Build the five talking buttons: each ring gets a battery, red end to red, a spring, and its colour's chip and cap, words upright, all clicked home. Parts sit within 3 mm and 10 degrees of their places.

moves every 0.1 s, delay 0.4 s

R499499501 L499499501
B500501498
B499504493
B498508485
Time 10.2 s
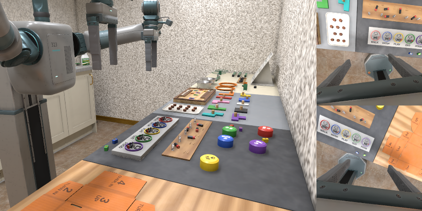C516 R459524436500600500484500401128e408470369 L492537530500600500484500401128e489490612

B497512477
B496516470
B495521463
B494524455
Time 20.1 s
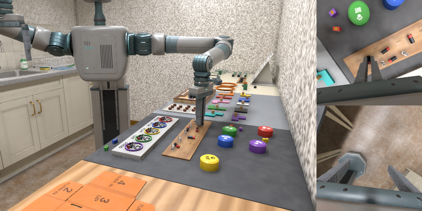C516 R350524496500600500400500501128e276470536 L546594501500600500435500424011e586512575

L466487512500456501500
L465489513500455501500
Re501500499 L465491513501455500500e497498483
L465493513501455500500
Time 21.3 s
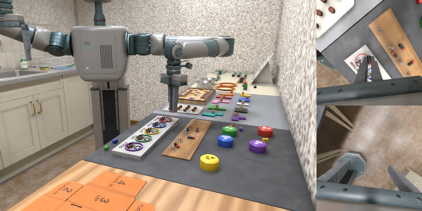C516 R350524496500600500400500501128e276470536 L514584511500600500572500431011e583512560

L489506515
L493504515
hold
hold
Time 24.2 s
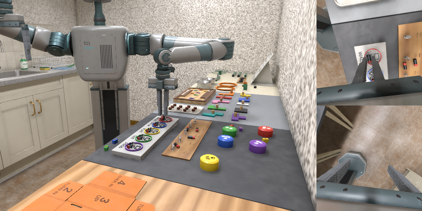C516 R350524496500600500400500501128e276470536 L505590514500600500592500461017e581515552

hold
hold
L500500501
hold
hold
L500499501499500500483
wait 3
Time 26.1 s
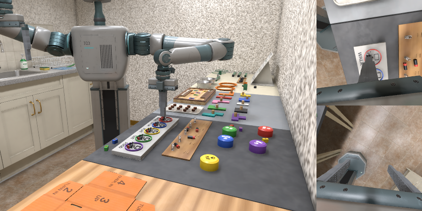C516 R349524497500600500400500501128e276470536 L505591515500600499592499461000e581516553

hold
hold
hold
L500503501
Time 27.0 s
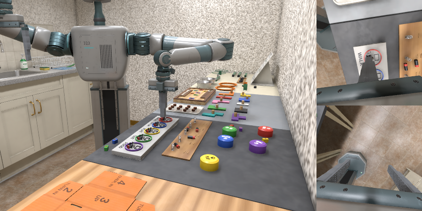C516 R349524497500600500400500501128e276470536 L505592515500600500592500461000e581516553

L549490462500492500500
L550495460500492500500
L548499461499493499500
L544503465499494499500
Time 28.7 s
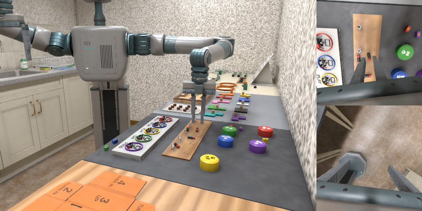C516 R350524496500600500400500501128e276470536 L541589486500600499598500479024e583513560

L499515501
L500510501
L500506501
hold
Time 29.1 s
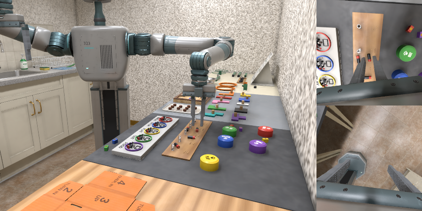C516 R350524496500600500400500501128e276470536 L541594486500600499598500480024e583514559

hold
hold
L499499501500500500476
hold
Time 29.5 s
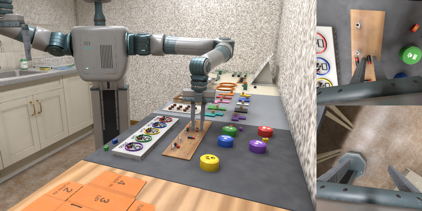C516 R350524496500600500400500501128e276470536 L541598486500600499598500480024e583515559

hold
hold
hold
hold
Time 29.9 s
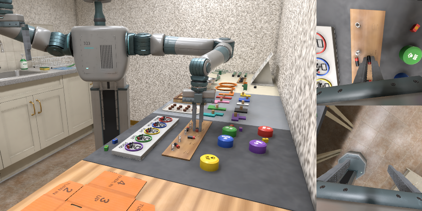C516 R350524496500600500400500501128e276470536 L541598486500600499598500480011e583515559

L500492501
L498485502501500500500
L489477504501502500500
L477474507500504500500
L460475510500506500500
L449478513500506500500
L441482515501507500500e490498470
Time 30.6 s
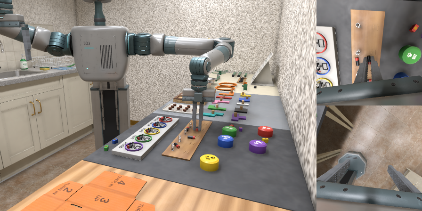C516 R350524496500600500400500501128e276470536 L541596486500600500598500480011e583515559

L439486516501507500500e487497465
L440491516501508500500
L444495515500507500500
L452500513500506501500
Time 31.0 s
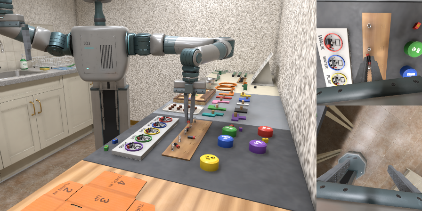C516 R350524497500600500400500501128e276470536 L527587489500600499596500473011e581513553

L461503511500505501500
L473507508
L483508505
L492506503
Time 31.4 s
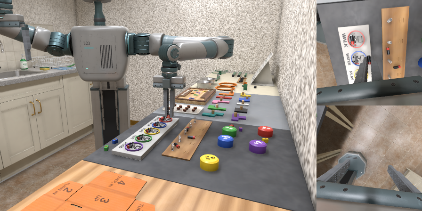C516 R350524496500600500400500501128e276470536 L507584494501600500594499465011e576514541

hold
L500500501
hold
hold
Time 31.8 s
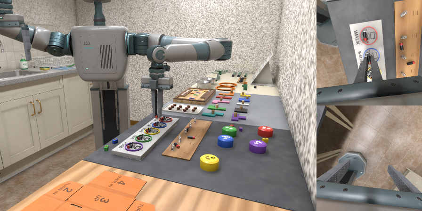C516 R350524496500600500400500501128e276470536 L498586496500600500592500461011e573515536

hold
L500503501
L501507501
L501511501
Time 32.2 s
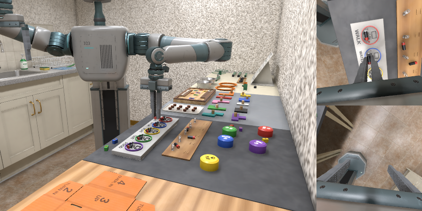C516 R350524496500600500400500501128e276470536 L497587496500600500592500461011e573516535

L501511501
L500509501
L499506501
hold
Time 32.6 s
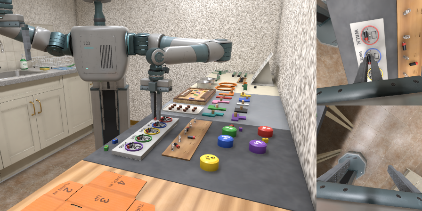C516 R350524496500600500400500501128e276470536 L498589496500600500592500461011e573517535

L500501501500501500510
L500500501500501500506
hold
L500499501
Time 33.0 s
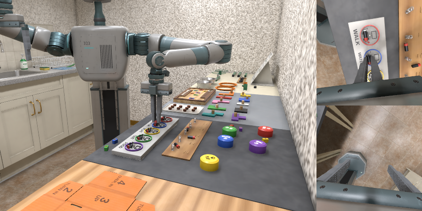C516 R350524496500600500400500501128e276470536 L498592496500600500592500461011e573518535

L500498501
L500494501
L500490501e499493498
L500491501
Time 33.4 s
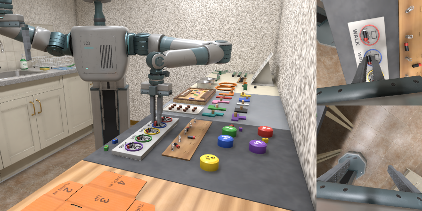C516 R350524496500600500400500501128e276470536 L498592496500600500592500461017e573518535

hold
hold
hold
L500499501500500500483
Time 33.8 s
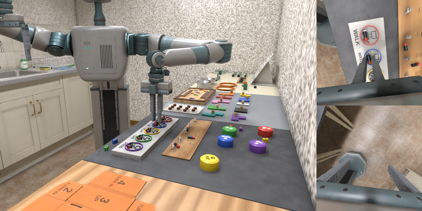C516 R350524496500600500400500501128e276470536 L498590496500600500592500461017e573516535

hold
hold
hold
hold
L500501501
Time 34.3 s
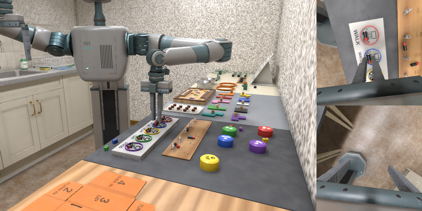C516 R350524496500600500400500501128e276470536 L498590497500600500592500461000e573516535

L500503501
L500506501
L500509501
L500510501
L500511501
L500509501
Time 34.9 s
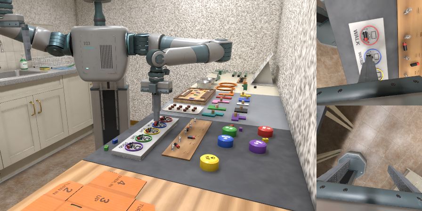C516 R350524496500600500400500501128e276470536 L498590496500600500592500461000e573516536

hold
hold
L500502501
L502495501500499500524
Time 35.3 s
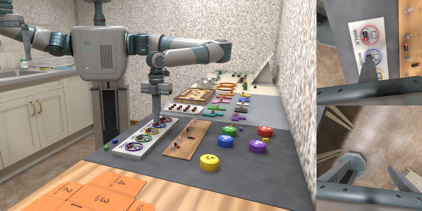C516 R349524497500600500400500501128e276470536 L498592497500600500592500461000e573517535

L512487498500498500500
L525481495499496500500
L541481491500495500500
L552487489500494500500
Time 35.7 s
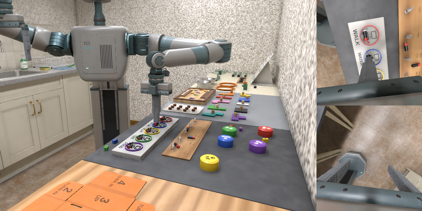C516 R349524496500600500400500501128e276470536 L498591496500600500592500461018e573517535

L556493486500493500500
L554498486500493500500
L546502488500494500500
L538505491500496499500
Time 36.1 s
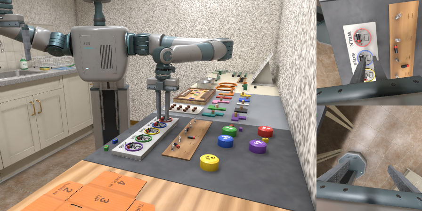C516 R350524497500600500400500501128e276470536 L507586494500600500594500465024e576515541

L526508495499497499500
L516509497
hold
hold
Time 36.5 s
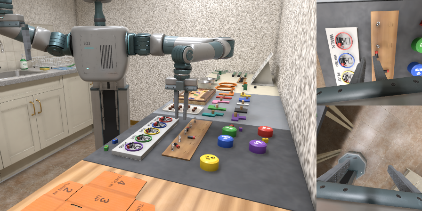C516 R350524496500600500400500501128e276470536 L527586489499600501596501473024e581514554

hold
hold
hold
hold
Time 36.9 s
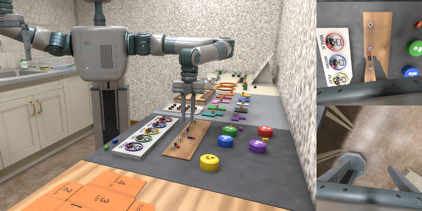C516 R350524496500600500400500501128e276470536 L531589488500600500597500474024e582514556

L500507501e499499497
L500514501
L500519501
L500519501
L500515501
L499511501
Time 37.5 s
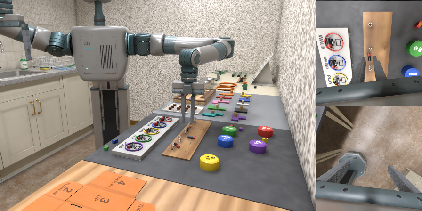C516 R350524496500600500400500501128e276470536 L531591488500600500597500474024e582514556

L499505501
L499502501
L500500501
L500500501500500500476
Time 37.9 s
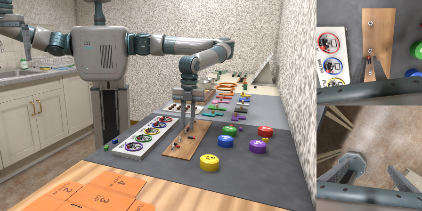C516 R350524496500600500400500501128e276470536 L531597488500600500597500474024e582516555

hold
hold
hold
hold
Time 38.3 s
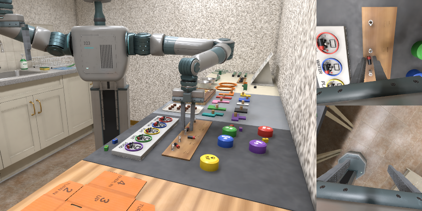C516 R350524496500600500400500501128e276470536 L531598488500600500597500474019e582516555

hold
L500493501
L499486501500501500500
L497482500500510500500
L494483500500522500500
L489486499500534500500
L485488498500541500500
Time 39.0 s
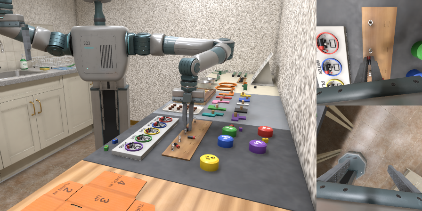C516 R350524496500600500400500501128e276470536 L531597488500600500597500474011e582516555

L482489497500544500500e495497485
L481490496500545500500e494496483
L480490496500545500500
L480492497501545500500
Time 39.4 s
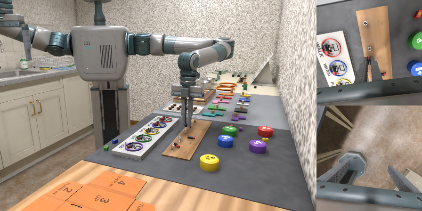C516 R350524496500600500400500501128e276470536 L529592488500600500586500449011e581515554

L479492496500546500500
L480494496500546501500
L479494496500546501500
L480495497500545500500e491497481
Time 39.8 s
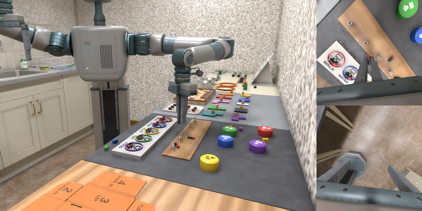C516 R350524496500600500400500501128e276470536 L522588486500600500547500412011e579514548

L479495497500545500500
L479495497500545500500
L479495496500546500500
L479496496500546500500
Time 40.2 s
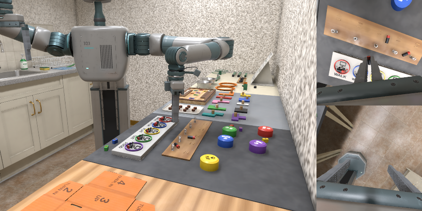C516 R350524496500600500400500501128e276470536 L515586484499600500493500400011e577514542

L479496496500546500500
L479497497500545500500e489497481
L479497497500545500500
L479498496500546500500
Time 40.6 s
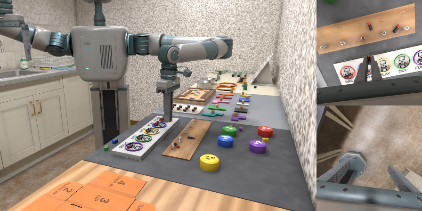C516 R350524496500600500400500501128e276470536 L508585483500600500442500419011e573513536

L479499496500546500500
L480500496500545501500
L481501496499543501500
L482502497499540501500
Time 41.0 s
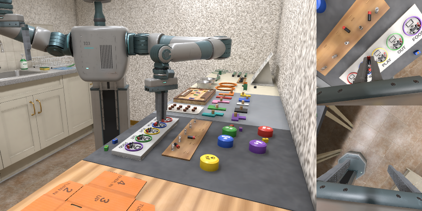C516 R350524496500600500400500501128e276470536 L502584481500600501411500455011e570512531

L485504498499531500500
L488505499500521500500e490501488
L493505500500511500500e493501492
L497504500e495501495
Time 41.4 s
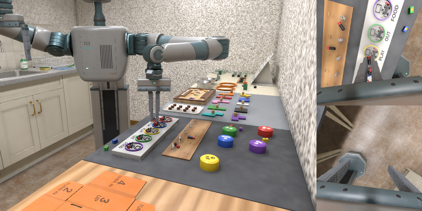C516 R350524496500600500400500501128e276470536 L494585479500600500401500514011e566513524

Le498501498
L500501501
hold
hold
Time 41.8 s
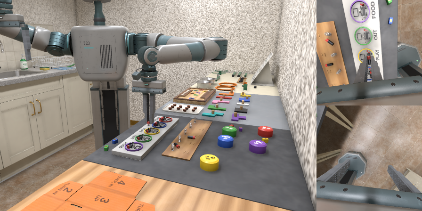C516 R350524496500600500400500501128e276470536 L490586479500600500407500538011e564514521

hold
L500503501
L500507501
L500510501
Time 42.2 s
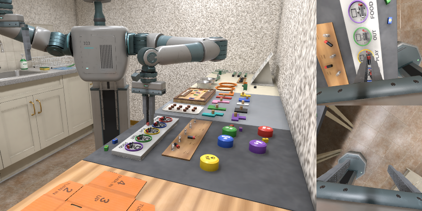C516 R350524496500600500400500501128e276470536 L490587479500600500408500539011e564514521

L500510501
L500507501
L500505501
hold
L500501501500500500510
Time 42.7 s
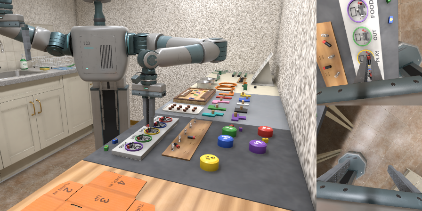C516 R350524496500600500400500501128e276470536 L490590479500600500408500539011e563515521

L500500501500500500506
hold
hold
L500498501
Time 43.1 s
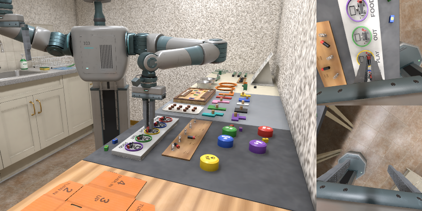C516 R350524496500600500400500501128e276470536 L490592479500600500408500539021e563516521

L499494501
L499490501
L500491501
hold
hold
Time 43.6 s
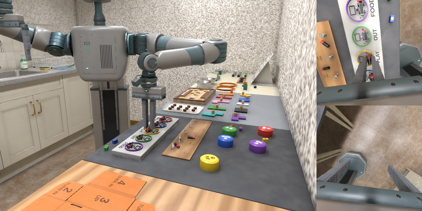C516 R350524496500600500400500501128e276470536 L490592479500600500408500539017e563516521

L500499501
hold
L500499501500500500483
hold
